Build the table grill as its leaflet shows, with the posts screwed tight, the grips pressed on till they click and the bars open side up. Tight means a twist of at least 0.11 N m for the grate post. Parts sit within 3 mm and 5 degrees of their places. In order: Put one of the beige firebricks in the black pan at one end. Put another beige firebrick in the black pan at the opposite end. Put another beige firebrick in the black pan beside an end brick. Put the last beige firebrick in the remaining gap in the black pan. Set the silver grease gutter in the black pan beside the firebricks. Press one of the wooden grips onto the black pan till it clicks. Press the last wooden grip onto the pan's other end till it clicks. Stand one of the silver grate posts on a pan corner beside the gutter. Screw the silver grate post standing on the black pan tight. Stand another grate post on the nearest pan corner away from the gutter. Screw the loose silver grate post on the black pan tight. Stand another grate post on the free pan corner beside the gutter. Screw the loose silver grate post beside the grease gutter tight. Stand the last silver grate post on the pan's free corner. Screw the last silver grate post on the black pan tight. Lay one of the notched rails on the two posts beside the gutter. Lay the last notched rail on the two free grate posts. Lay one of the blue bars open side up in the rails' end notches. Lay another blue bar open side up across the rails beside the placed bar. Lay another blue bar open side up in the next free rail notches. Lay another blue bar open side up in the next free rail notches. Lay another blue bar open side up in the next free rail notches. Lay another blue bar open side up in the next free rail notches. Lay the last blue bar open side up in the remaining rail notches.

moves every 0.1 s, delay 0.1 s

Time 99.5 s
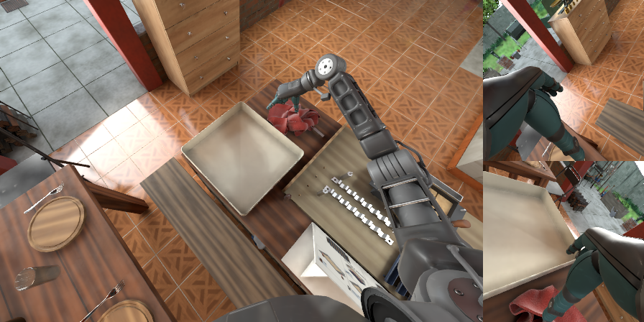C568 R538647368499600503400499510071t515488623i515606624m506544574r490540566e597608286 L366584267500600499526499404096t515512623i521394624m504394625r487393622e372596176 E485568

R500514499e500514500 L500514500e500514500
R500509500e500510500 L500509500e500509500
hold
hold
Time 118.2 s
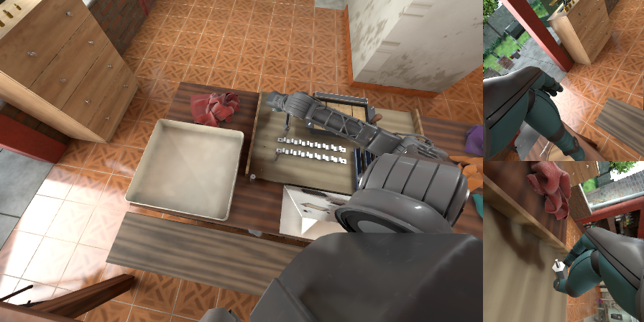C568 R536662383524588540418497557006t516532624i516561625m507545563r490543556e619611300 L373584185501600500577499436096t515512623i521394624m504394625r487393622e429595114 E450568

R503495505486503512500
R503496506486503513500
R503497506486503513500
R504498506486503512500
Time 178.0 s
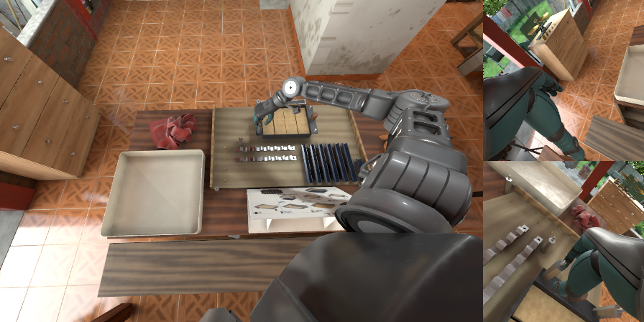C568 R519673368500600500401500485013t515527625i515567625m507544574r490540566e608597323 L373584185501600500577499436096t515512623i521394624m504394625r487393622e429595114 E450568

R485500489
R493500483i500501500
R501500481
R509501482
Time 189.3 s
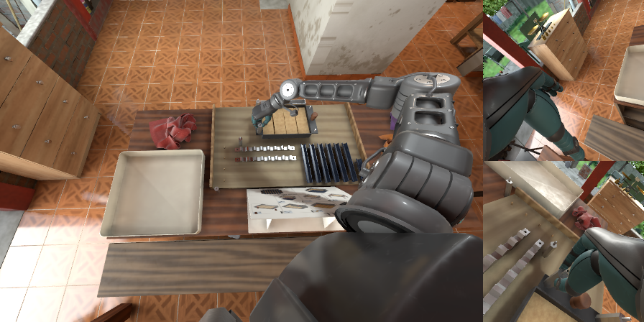C568 R518673364500600500401500485004t515533624i516561625m507544571r490541563e609585328 L373584185501600500577499436096t515512623i521394624m504394625r487393622e429595114 E450568

Rm500500497
Rm500500497r500500497
hold
Rm500500497r500501497
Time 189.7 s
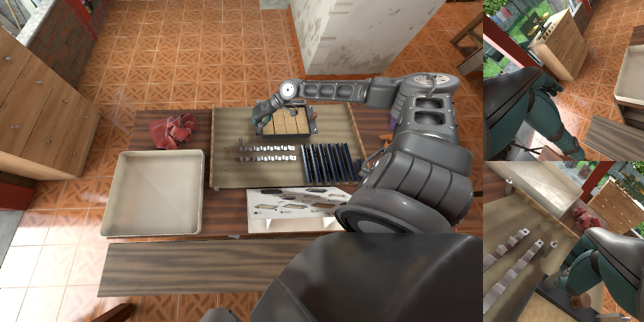C568 R518673364500600500401500486003t516534624i515561625m507544568r490541559e609585328 L373584185501600500577499436096t515512623i521394624m504394625r487393622e429595114 E450568

R500499500500508500500
R500500501501519500500m500500497r500501498
R500500501501523500500
R500499501500521500500t503534483m500501498r500501499
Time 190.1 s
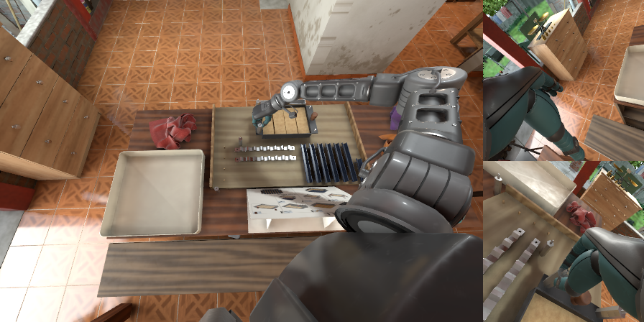C568 R518673364500600500400500499003t516534624i515561625m507544565r490542557e609580329 L373584185501600500577499436096t515512623i521394624m504394625r487393622e429595114 E450568

R500500501500518500500
R500500501500517500500
R500499500500517500500
R500499500500516500500
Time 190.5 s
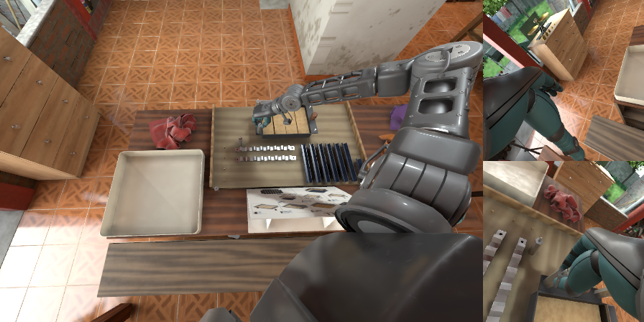C568 R518673364501600500405501531004t517534624i515560625m507545563r490543556e607569332 L373584185501600500577499436096t515512623i521394624m504394625r487393622e429595114 E450568

R500500501500516500500
R500500501500519500500
R500499501500523500500
R500499502501526501500
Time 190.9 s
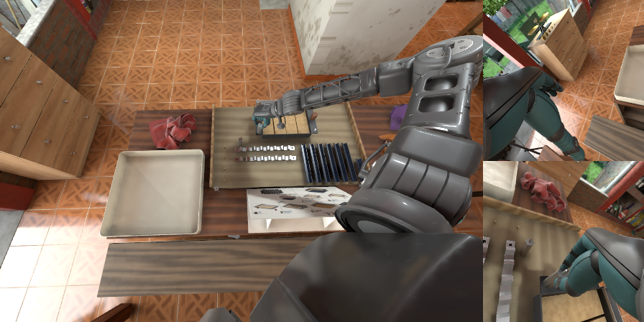C568 R518673364501600500414501551004t515534624i516560625m507545563r490543556e607568332 L373584185501600500577499436096t515512623i521394624m504394625r487393622e429595114 E450568

R500499502501528501500
R501499502500530500500
R501499502500530500500
R502499502501530500500t511535483i507465481r500501500
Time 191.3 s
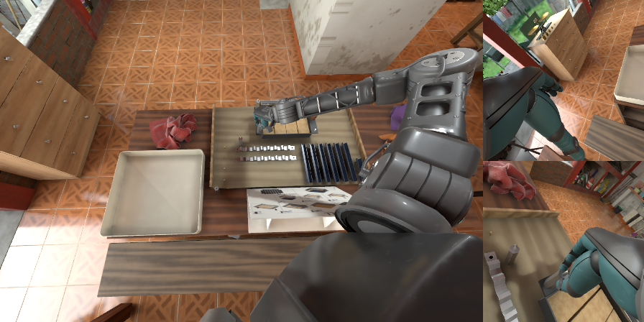C568 R518673364500600500441500581004t510533623i516560625m507545563r490543556e608575330 L373584185501600500577499436096t515512623i521394624m504394625r487393622e429595114 E450568

R502499502501530499500
R503499502500525499500
R503499501500514499500t515536483i506466482
hold
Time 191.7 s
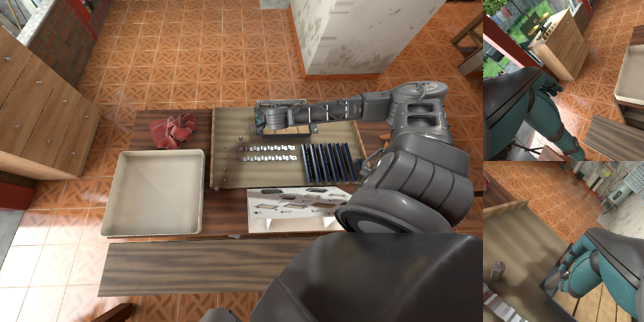C568 R518673364499600500480500598004t506533623i517559625m507545563r490543556e608593326 L373584185501600499577499436096t515512623i521394624m504394625r487393622e429595114 E450568

R501500501500499500500t518536483
hold
hold
Rt513537481i506469483
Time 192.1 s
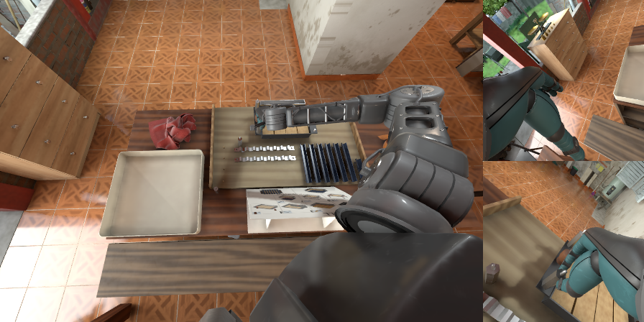C568 R518673364500600501481499598003t512533624i516557625m507545563r490544556e608592326 L373584185501600500577499436096t515512623i521394624m504394625r487393622e429595114 E450568

hold
hold
R497500499499504501500
R496500498499508501500
R496500498500509501500t514537481
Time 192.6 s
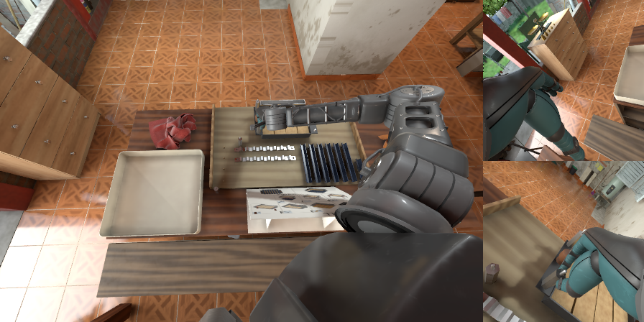C568 R519673364500600501483499599003t511533624i516558625m507545563r490544556e608593326 L373584185501600500577499436096t515512623i521394624m504394625r487393622e429595114 E450568

R496500498500509500500
R496500499499509500500
R496500499499508501500t517537481
R496500498499505501500
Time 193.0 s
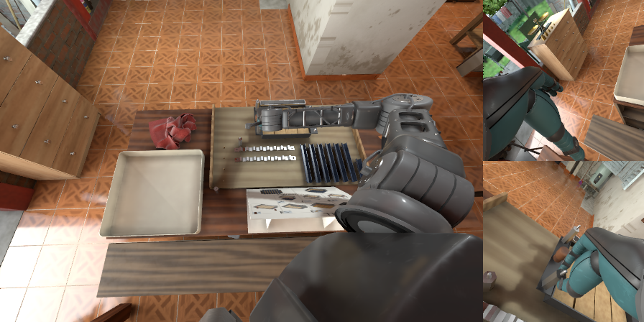C568 R519673364500600501498499600002t509534623i517557625m507545563r490544556e606599324 L373584185501600500577499436096t515512623i521394624m504394625r487393622e429595114 E450568

hold
hold
R499500500500500500500t519536481
hold
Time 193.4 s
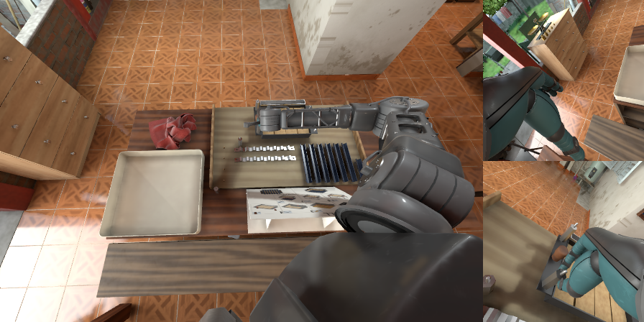C568 R519673364500600501501499600002t509534623i517558625m507545563r490544556e605600323 L373584185501600500577499436096t515512623i521394624m504394625r487393622e429595114 E450568

Rt519537480i506470484
hold
Rt515532485i505474487
Rt507514496i502488496
Rt500499500i501501500
Rt500497500i500503500
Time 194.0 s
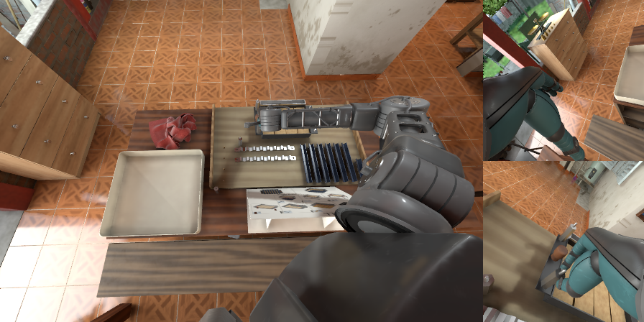C568 R519673364500600501501499600003t511534623i516558625m507545563r490544556e606600324 L373584185501600500577499436096t515512623i521394624m504394625r487393622e429595114 E450568

Rt501496500i500504500
Rt504492500i499510500m500498503r500498504
Rt506492500m500499503r500497506
Rt504495500i499506500m500499507r500497507
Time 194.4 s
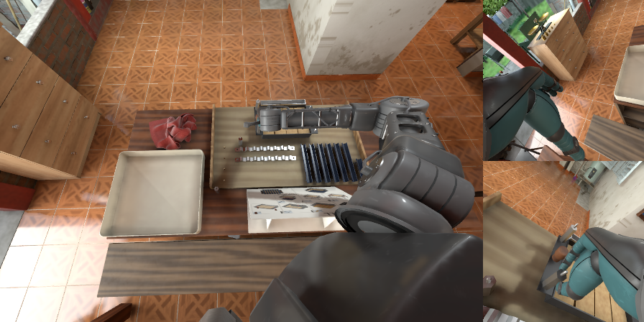C568 R518673364500600501501499600011t511528624i516563625m507545564r490543557e605600324 L373584185501600500577499436096t515512623i521394624m504394625r487393622e429595114 E450568

R500500499t502499501m500499507r500499505
R499491499m499500506r500500504
R498479499m499500503
R498474500t500501500m500500502
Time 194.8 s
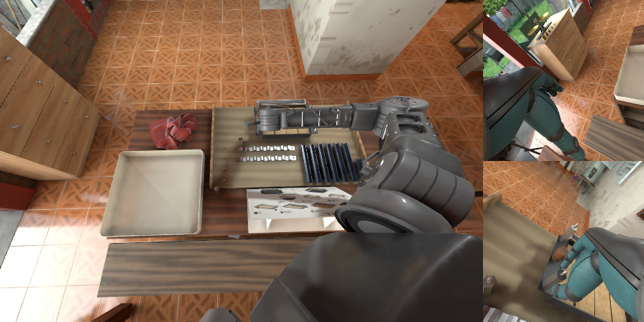C568 R518672364500600501501499600018t515523624i515570625m507543572r490540565e606599324 L373584185501600500577499436096t515512623i521394624m504394625r487393622e429595114 E450568

R499477500m500500502
R500486500
R500495500
hold
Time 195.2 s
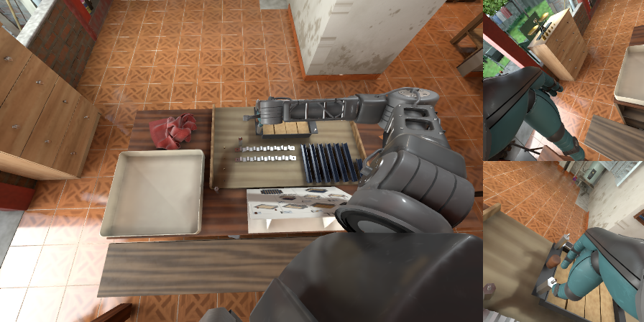C568 R518662364500600501501499600017t515524624i515570625m506543574r490540566e606594326 L373584185501600500577499436096t515512623i521394624m504394625r487393622e429595114 E450568

hold
hold
B496497499
R500500500500500501500 B488490497
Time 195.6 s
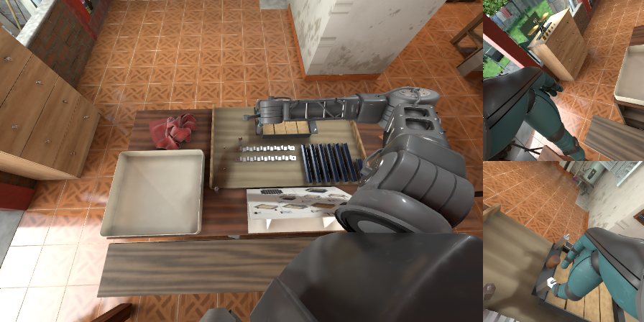C568 R518662364500600501501499600017t515524624i515570625m506543574r490540566e607594326 L373584185501600500577499436096t515512623i521394624m504394625r487393622e429595114 E450568

B478480495
B469472493
B462466491
B457461490
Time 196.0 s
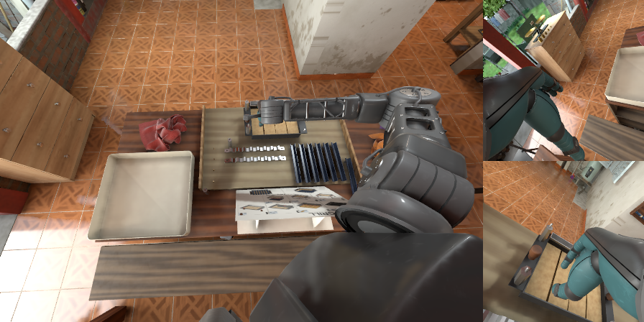C568 R518662364499600501501499600017t515524624i515570625m506543574r490540566e607594326 L373584185501600500577499436096t515512623i521394624m504394625r487393622e429595114 E450568

B455458490
B455457490
B457459490
B462463490
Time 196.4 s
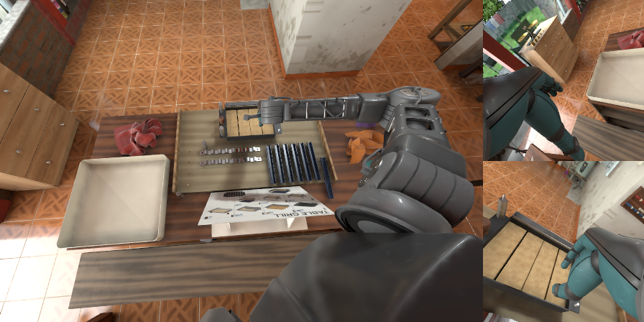C568 R518662364499600501501499600017t515524624i515570625m506543574r490540566e603594326 L373584185501600500577499436096t515512623i521394624m504394625r487393622e426595113 E450568

B468468492
B476476494
B484484496
hold
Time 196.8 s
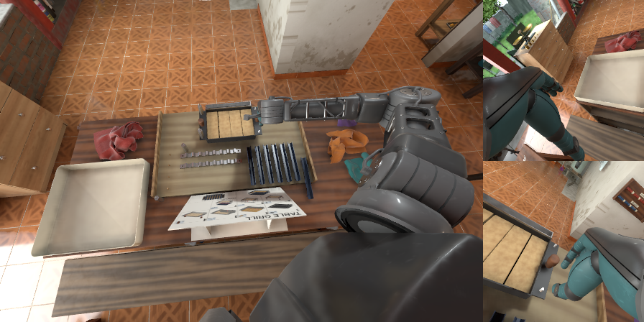C568 R518662364499600501501499600017t515524624i515570625m506543574r490540566e607594326 L373584185501600500577499436096t515512623i521394624m504394625r487393622e429595114 E450568

hold
hold
hold
hold
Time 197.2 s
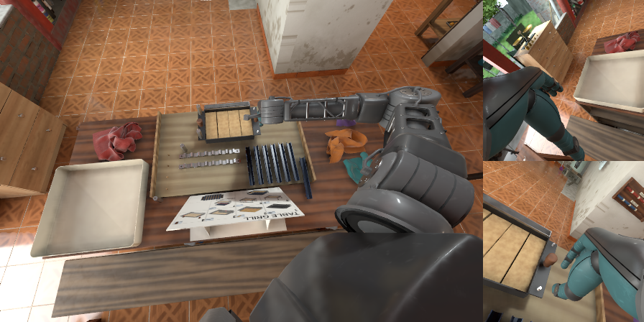C568 R518662364499600501501499600017t515524624i515570625m506543574r490540566e607594326 L373584185501600500577499436096t515512623i521394624m504394625r487393622e429595114 E450568

hold
hold
R489495498
R478491495500499500500t500498500i500502500
R474492494500494500500
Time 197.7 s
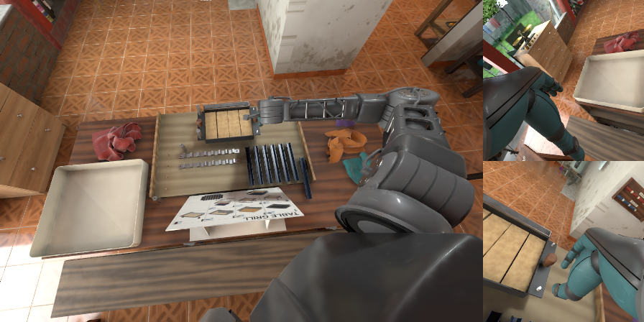C568 R516661364499600501501499600017t515524624i515570625m506543574r490540566e605596326 L373584185501600500577499436096t515512623i521394624m504394625r487393622e429595114 E450568

R477496495500489500500i500501500
R478498496500485500500
R476499496500482500500
R473499495500482500500
